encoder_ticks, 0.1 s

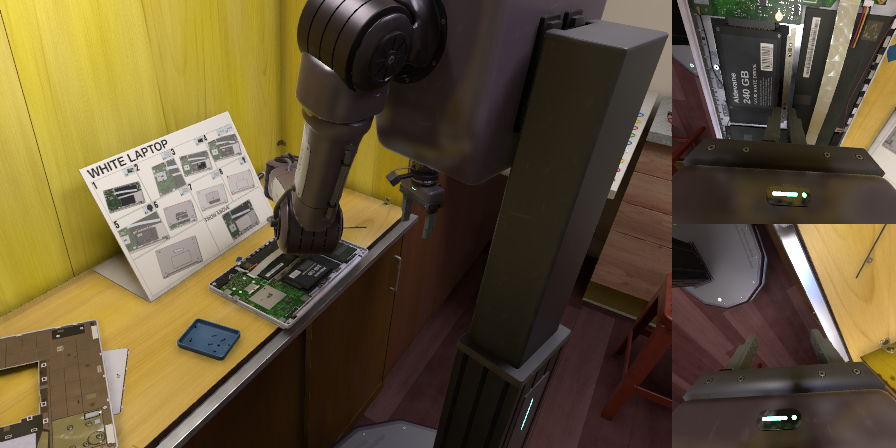R joints -24 3 17 106 -57 -79 -35, 295 -274 817, 0 1 -100, 97 -23 0, 76. L joints 13 -1 -33 68 -39 -75 -6, 418 -12 789, -1 -6 -100, 97 23 -2, 9. Torso joints 872. Base. Camera -332 648 1501, 59 -60 -54, -69 -72 5
1778,2080,2240,3255,1399,1153,1653,76,2199,2040,1673,2823,1601,1197,1981,9,872,0,0,2048

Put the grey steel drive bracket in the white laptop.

1778,2081,2240,3255,1399,1153,1653,76,2196,2040,1678,2830,1596,1191,1981,13,872,0,0,2048
